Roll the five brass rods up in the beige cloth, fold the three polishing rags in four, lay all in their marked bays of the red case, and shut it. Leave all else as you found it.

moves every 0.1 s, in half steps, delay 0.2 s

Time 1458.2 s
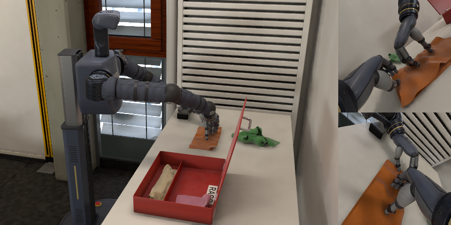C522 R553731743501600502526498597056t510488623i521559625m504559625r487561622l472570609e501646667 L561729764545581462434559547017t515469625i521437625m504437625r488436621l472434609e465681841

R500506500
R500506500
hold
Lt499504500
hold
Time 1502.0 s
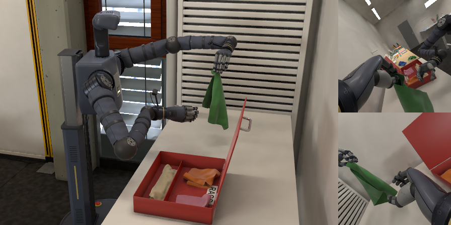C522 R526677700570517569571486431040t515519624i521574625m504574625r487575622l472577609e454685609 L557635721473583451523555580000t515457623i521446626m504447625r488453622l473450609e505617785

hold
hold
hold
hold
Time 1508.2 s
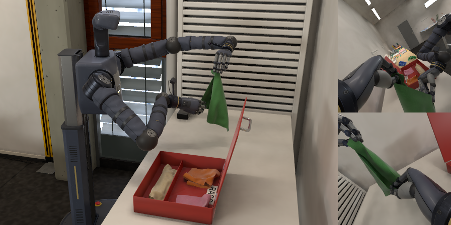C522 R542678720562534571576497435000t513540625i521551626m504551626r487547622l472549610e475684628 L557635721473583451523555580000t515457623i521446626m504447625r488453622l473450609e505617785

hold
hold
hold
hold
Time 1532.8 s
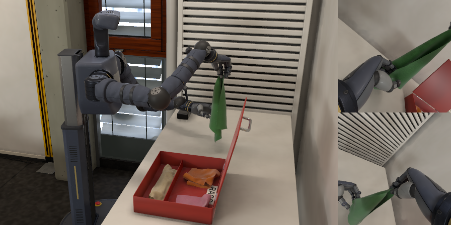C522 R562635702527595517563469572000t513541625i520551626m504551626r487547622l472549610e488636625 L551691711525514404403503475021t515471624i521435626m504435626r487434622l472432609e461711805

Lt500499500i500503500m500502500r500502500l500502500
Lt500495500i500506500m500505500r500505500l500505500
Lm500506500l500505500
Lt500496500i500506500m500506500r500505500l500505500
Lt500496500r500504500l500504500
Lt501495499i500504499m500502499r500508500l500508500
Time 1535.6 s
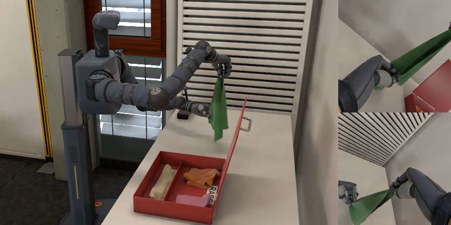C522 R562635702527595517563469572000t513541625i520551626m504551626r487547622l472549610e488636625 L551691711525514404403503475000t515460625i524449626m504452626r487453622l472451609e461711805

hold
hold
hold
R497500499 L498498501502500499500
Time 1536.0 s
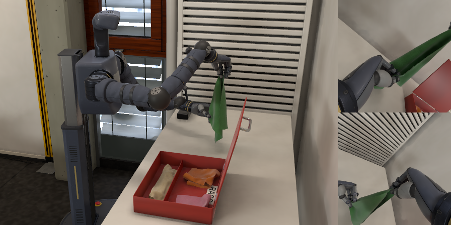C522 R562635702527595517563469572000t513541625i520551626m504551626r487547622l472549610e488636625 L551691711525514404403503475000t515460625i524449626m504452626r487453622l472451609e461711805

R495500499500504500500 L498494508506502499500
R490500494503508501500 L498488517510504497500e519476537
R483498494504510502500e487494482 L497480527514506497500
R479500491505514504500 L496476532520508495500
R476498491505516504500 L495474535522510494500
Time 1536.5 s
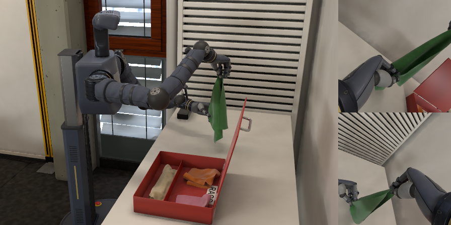C522 R560635701527595517565469569000t513541625i520551626m504551626r487547622l472549610e487636623 L551690713524517405403505476000t515460625i524449626m504452626r487453622l472451609e463708809

R476500491502516503500 L493474536523510496500
R477500492502516503500 L495476535523510496500
R477500492505516504500 L495476535522510494500
R477500492505516504500 L495476535522508494500
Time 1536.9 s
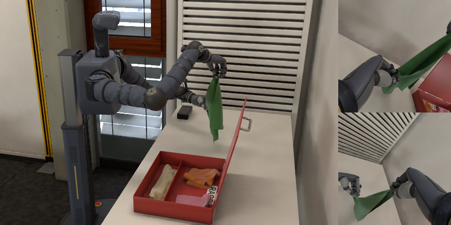C522 R556635699527595517573469561000t513541625i520551626m504551626r487547622l472549610e484635619 L550685721519532407402512484000t515460625i524449626m504452626r487453622l472451609e470697823

R475502493505516504500 L496476532523508496500
R475506493505516504500 L495476531523510496500
R477510492502516503500 L495476531522510494500
R479514496502514503500 L495476531522510494500
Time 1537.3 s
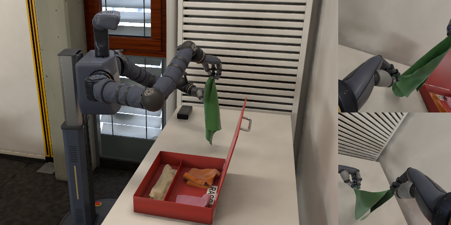C522 R550635698526595517581469550000t513541625i520551626m504551626r487547622l472549610e482635616 L549681729515547413402518493000t515460625i524449626m504452626r487453622l472451609e473683833

R477514497505516504500 L495476531523510496500e505438529
R477516497505516504500 L494478529523508496500e503442526
R477516500503516505500 L494480526522508494500
R477520500503516505500 L493480525522510494500
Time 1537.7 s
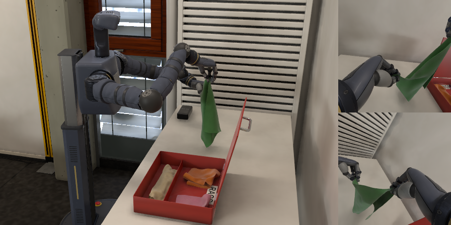C522 R546638697526595516587470538000t513541625i520551626m504551626r487547622l472549610e480635614 L547676736510561421402522504000t515460625i524449626m504452626r487453622l472451609e475670841

R478522501503516505500 L493480525523510496500
R478526501503514505500 L495480524523510496500
R478528501504514502500 L493480520522510494500
R478530501504516502500 L493482520522508494500
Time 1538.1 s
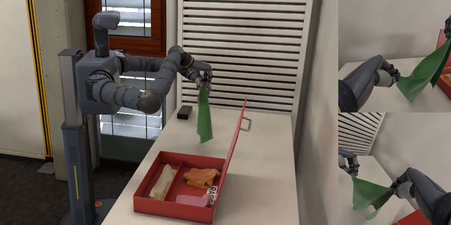C522 R540642697524596516592472526000t513541625i520551626m504551626r487547622l472549610e479636613 L546673742508573432404524514000t515460625i524449626m504452626r487453622l472451609e475660844

R477530504503516505500e502500503 L493482520521508497500
R478532506503516505500 L495484519523510496500
R479532507505516504500 L494484517522510494500
R479534507505516504500 L493484516522508494500
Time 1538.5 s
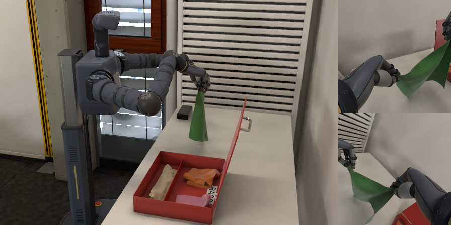C522 R535649697523596516596474515000t513541625i520551626m504551626r487547622l472549610e479638613 L544669747507583445406524525000t515460625i524449626m504452626r487453622l472451609e475655846

R479534507502516503500 L493484516523508496500
R477536508502516503500 L493486516523510496500
R478538510505516504500 L492488514520510495500
R483532507502512503500 L493490511517506497500
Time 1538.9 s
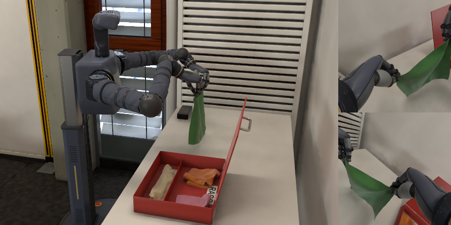C522 R531656699523596516597476502000t513541625i520551626m504551626r487547622l472549610e481640614 L543666752507591460409523535000t515460625i524449626m504452626r487453622l472451609e476650846

R487522505501508502500 L495492507512504498500
R493510504501504502500 L498496504508504498500
R498504501
L500500500500500500500
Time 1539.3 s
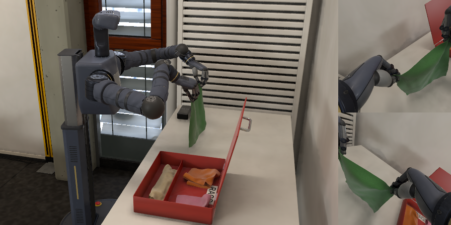C522 R527663700523596516597479492000t513541625i520551626m504551626r487547622l472549610e482643616 L542664755508596471412520543000t515460625i524449626m504452626r487453622l472451609e477647845

hold
hold
hold
R500498500
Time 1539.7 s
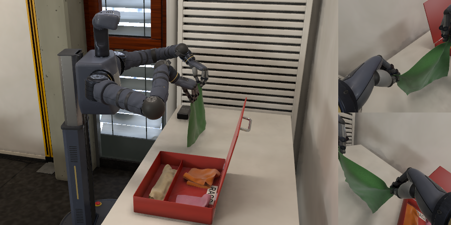C522 R527664700522596516597479491000t513541625i520551626m504551626r487547622l472549610e483643617 L542664755508596473412520544000t515460625i524449626m504452626r487453622l472451609e477647845

hold
hold
hold
hold
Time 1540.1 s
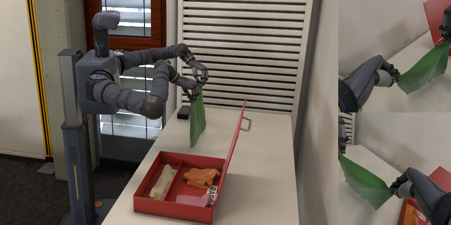C522 R527664700522596516597479492000t513541625i520551626m504551626r487547622l472549610e483643617 L542664755508596472412520544000t515460625i524449626m504452626r487453622l472451609e477647845

hold
hold
hold
hold
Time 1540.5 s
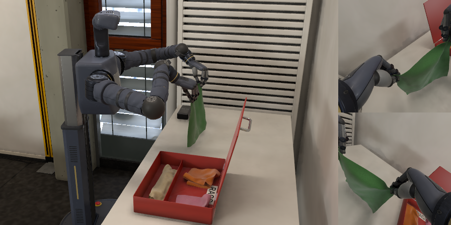C522 R527664700522596516597479492000t513541625i520551626m504551626r487547622l472549610e483643617 L542664755508596472412520544000t515460625i524449626m504452626r487453622l472451609e477647845

hold
hold
hold
hold
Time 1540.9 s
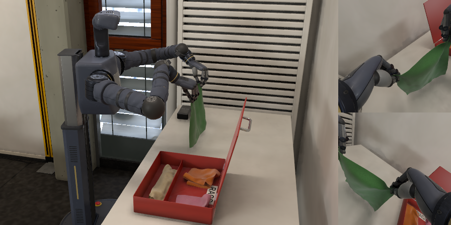C522 R527664700522596516597479492000t513541625i520551626m504551626r487547622l472549610e483643617 L542664755508596472412520544000t515460625i524449626m504452626r487453622l472451609e477647845

hold
hold
hold
hold
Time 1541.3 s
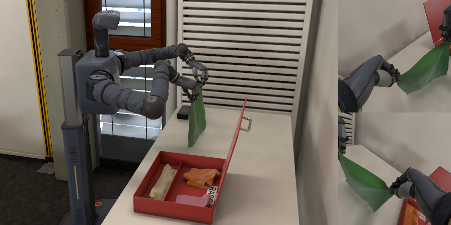C522 R527664700522596516597479492000t513541625i520551626m504551626r487547622l472549610e483643617 L542664755508596472412520544000t515460625i524449626m504452626r487453622l472451609e477647845

hold
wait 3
R499500498 L500498500502498499500
R499500498500502500500 L501498502503496498500
R498498497 L499496503505496497500
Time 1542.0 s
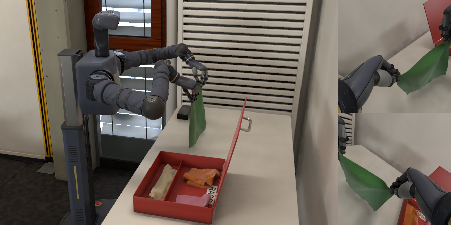C522 R527664700522596516597479492000t513541625i520551626m504551626r487547622l472549610e483643617 L542664755508596473412520544000t515460625i524449626m504452626r487453622l472451609e477647845

R498496497498502501500 L498496504505494497500
R499496494497504499500 L498496504505494497500
R499498494497504499500 L500496504507494496500
L500496504505496497500
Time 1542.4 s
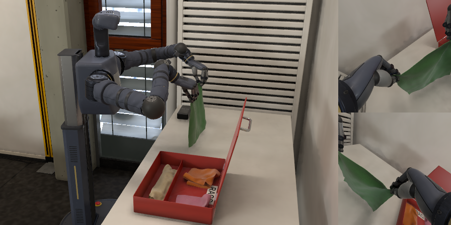C522 R526663700522596515597479490000t513541625i520551626m504551626r487547622l472549610e483643617 L542663756511597476411520541000t515460625i524449626m504452626r487453622l472451609e478646845

R498500497500502500500 L499498503504496500500
hold
L500500500502500499500
hold
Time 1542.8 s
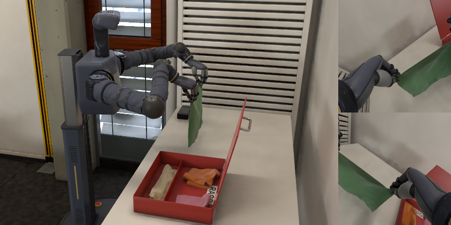C522 R526663699523596514597479488000t513541625i520551626m504551626r487547622l472549610e483643617 L542663756513597480410520539000t515459625i524449626m504452626r487453622l472451609e478646845

hold
hold
hold
hold
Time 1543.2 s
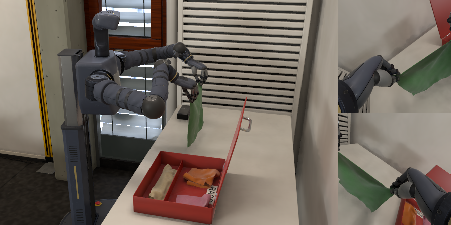C522 R526663699523596514597479488000t513541625i520551626m504551626r487547622l472549610e483643617 L542663756514597481410520539000t515459625i524449626m504452626r487453622l472451609e479646844

hold
hold
hold
hold
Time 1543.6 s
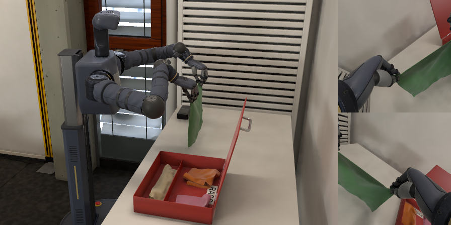C522 R526663699523596514597479488000t513541625i520551626m504551626r487547622l472549610e483643617 L542663756514597481410520539000t515459625i524449626m504452626r487453622l472451609e479646844

hold
hold
hold
hold
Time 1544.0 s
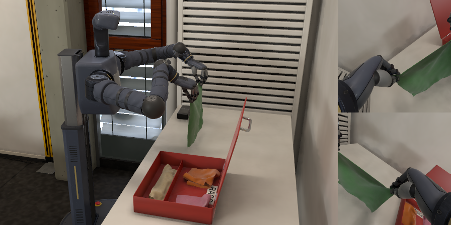C522 R526663699523596514597479488000t513541625i520551626m504551626r487547622l472549610e483643617 L542663756514597481410520539000t515459625i524449626m504452626r487453622l472451609e479646844

R500502500 L498502501
R500506500 L498506501
R503512501 L498512501
R504516500 L500516500
R506516499 L502516499
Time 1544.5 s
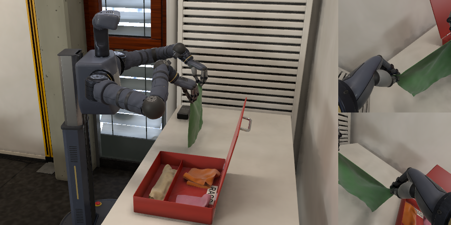C522 R526664699523596514597479488000t513541625i520551626m504551626r487547622l472549610e483643617 L541664756514597481410520539000t515459625i524449626m504452626r487453622l472451609e478646845

R508518498499500503500e497500495 L502518499501500502500
R513520495e496500498 L508520498
R519518494499500503500e495510491 L516520496501500502500
R524520493500498504500 L524518493502502503500
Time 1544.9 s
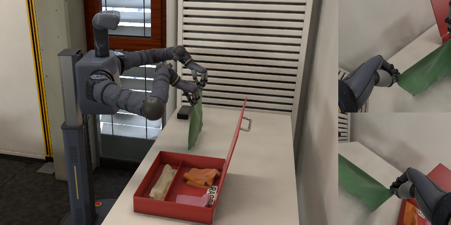C522 R528668699521597513597480488000t513541625i520551626m504551626r487547622l472549610e482644616 L542668756513597481410519539000t515459625i524449626m504452626r487453622l472451609e478647845

R527520491500498504500 L530520492501502506500
R532520491502500503500 L533520490
R533522490502500503500 L536522491502500503500
R532526491500500504500 L534526492502500503500
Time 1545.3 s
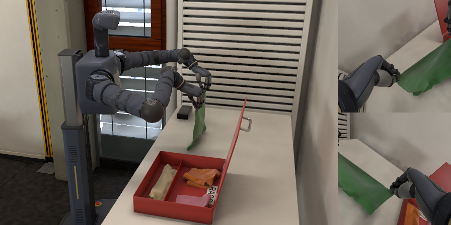C522 R534672697518597514598483489000t513541625i520551626m504551626r487547622l472549610e482646616 L548672755510598482410516540000t515459625i524449626m504452626r487453622l472451609e481649842

R532528491 L534528492502500503500e519504480
R533530493499498503500 L537530493502500503500e519504480
R534532492500498504500 L537530493502500503500
R534534492500500504500 L536534491
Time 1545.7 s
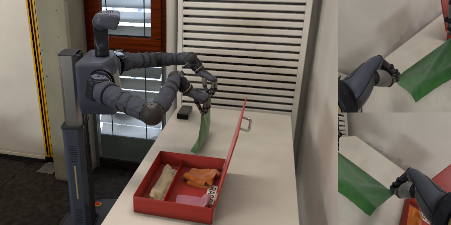C522 R541678695516598514598486489000t513541625i520551626m504551626r487547622l472549610e481649616 L555678753507598483409513540000t515459625i524449626m504452626r487453622l472451609e485651837

R534534492500500504500 L536534491501500502500
R532534491e502506503 L534534492502500503500
R532532491501500502500 L534532492
R532532491501500502500 L534532492503500501500
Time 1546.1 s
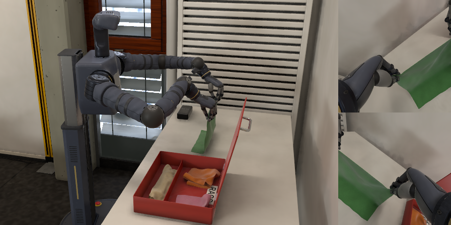C522 R548686693512598514599490490000t513541625i520551626m504551626r487547622l472549610e482653617 L563686751504599484409510541000t515459625i524449626m504452626r487453622l472451609e490653832

R533534493 L533534493
R533534493501500502500 L533536493501500502500
R533532493499500503500 L533532493
R527526494 L527526494501500502500
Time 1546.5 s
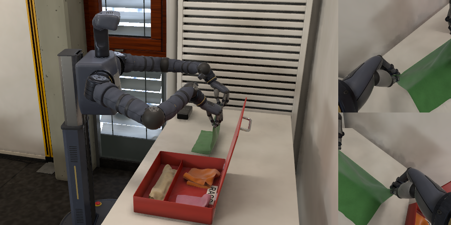C522 R555694692510598515599491490000t513541625i520551626m504551626r487547622l472549610e482655618 L571693749502599486409508541000t515459625i524449626m504452626r487453622l472451609e493656826

R518520495500500500500 L519520496
hold
R502502499
L499498503
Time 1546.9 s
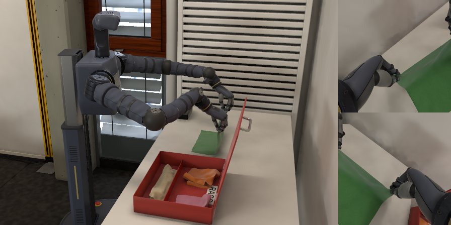C522 R561699690509599515599493490000t513541625i520551626m504551626r487547622l472549610e483657620 L576699747501599486409506541000t515459625i524449626m504452626r487453622l472451609e496658821

L501500502
hold
hold
hold
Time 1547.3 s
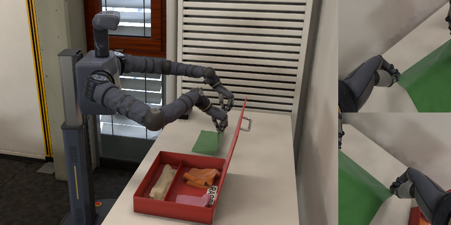C522 R561699690509598515599492490000t513541625i520551626m504551626r487547622l472549610e483658620 L576699748501599486409507541000t515459625i524449626m504452626r487453622l472451609e496659820

R496502500501500497500 L497504502498500497500
R490508503500500491500 L493508504496500493500
R484516504498502488500 L488514507495498487500e479508528
R478520506498502485500 L483518507493498483500
R473520506499502482500 L479520507494498485500
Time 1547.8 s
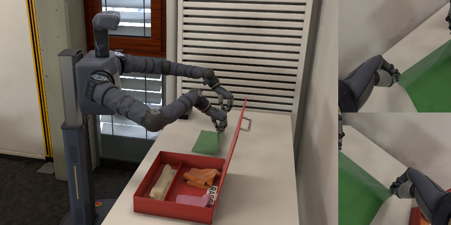C522 R560700691512598515599489490000t513541625i520551626m504551626r487547622l472549610e482659620 L576700748504599485409509541000t515459625i524449626m504452626r487453622l472451609e495660822

R472520507498504485500 L477518508495498487500
R472518507499504487500 L473518509495498487500
R473518509498502485500 L471520510492498486500
R470520508498502485500 L471520510492500486500
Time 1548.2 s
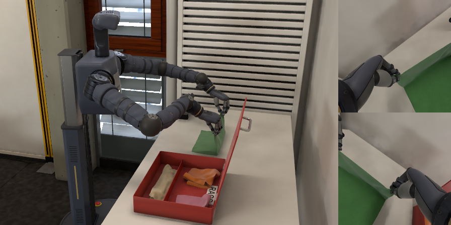C522 R555704692524596513597477488000t513541625i520551626m504551626r487547622l472549610e479664618 L572704749515597481410522538000t515459625i524449626m504452626r487453622l472451609e489663829

R470522508498502485500 L471520510495500487500
R473522506498502485500e488522500 L473522509494498485500
R476524507498502485500e489522501 L476522507492498486500
R481520506499502487500e490522503 L482520505494498490500
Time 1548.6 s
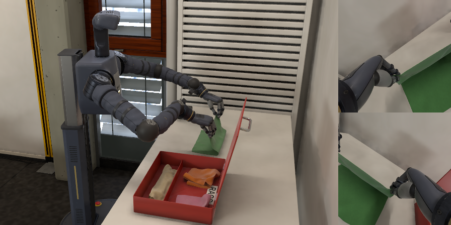C522 R549708694535593512593466487000t513541625i520551626m504551626r487547622l472549610e476669617 L566708751525594476413533536000t515459625i524449626m504452626r487453622l472451609e482669835

R486514503500502491500e492516502 L489516504497498490500
R494508501500502496500 L492508502
hold
hold
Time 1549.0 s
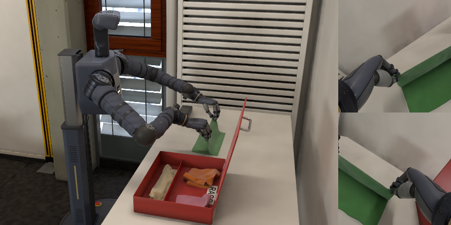C522 R545712695544589510589457485000t513541625i520551626m504551626r487547622l472549610e474674617 L562712752534590472416543533000t515459625i524449626m504452626r487453622l472451609e475675837

hold
hold
L500500500
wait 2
R496504500501500497500 L497504502499500498500
R489508501499500494500 L492508502497500495500
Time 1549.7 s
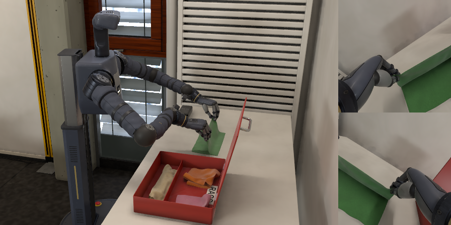C522 R545713695545589510589457485000t513541625i520551626m504551626r487547622l472549610e474674618 L562712752535590472416543533000t515459625i524449626m504452626r487453622l472451609e475676837

R483514503500500491500 L486514503495500491500
R480520505500502488500 L481520506496498489500
R480524505499502487500 L479524507496498489500
R481522506498502488500 L481524506493498488500
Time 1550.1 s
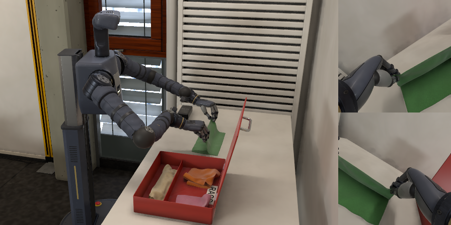C522 R543715696549586510587452485000t513541625i520551626m504551626r487547622l472549610e472676618 L560715753539587470418548532000t515459625i524449626m504452626r487453622l472451609e472678838

R480524505498502488500 L482524505493498488500
R480526505499502487500e492522509 L481526504496498489500
R482526505499502487500 L483526503496498489500
R484524504499502487500 L484526504495500487500
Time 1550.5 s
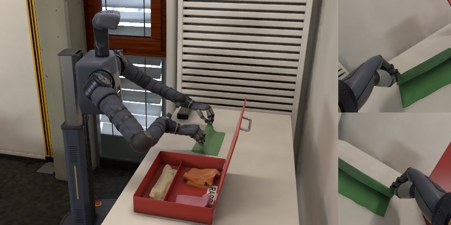C522 R539720697558581508581444484000t513541625i520551626m504551626r487547622l472549610e470682619 L556720754547582467422556528000t515459625i524449626m504452626r487453622l472451609e463687838

R481526504499502489500 L482526505495500487500
R481524504499502489500 L481526506494498490500
R484520504499502489500 L484520504495498491500
R489516504500502491500 L488514502498498492500
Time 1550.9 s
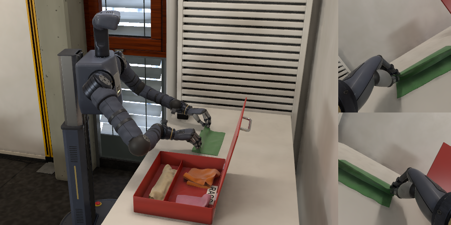C522 R535725698565575506575436484000t513541625i520551626m504551626r487547622l472549610e467687621 L552725755554576464428564525000t515459625i524449626m504452626r487453622l472451609e453696835

R494510501 L494508501
L498504501
hold
hold
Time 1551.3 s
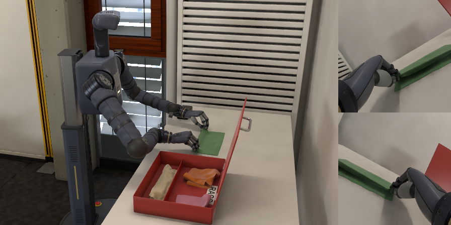C522 R533728699569572505572432483000t513541625i520551626m504551626r487547622l472549610e465691623 L550728755558573464430568524000t515459625i524449626m504452626r487453622l472451609e445703832

R498498501 L498500501
R497498499t503518493i500491496m500496497r500503500l499503500 L496498500t502483493i496509496m501503498r500497500l500497500
R496498500t502503497i501504500m500505498r500510500l499510500 L496498500t501497497i497498499m500493499r500489501l499492500
Rt502491499i500510500m500512500r500514500l500516500 L497498502t500509499i498488500m500486500r500486500l499485501
Rt501488500i500515501m501512500r500510500l500513500 Lt500512500i499488499m500484500l500485500
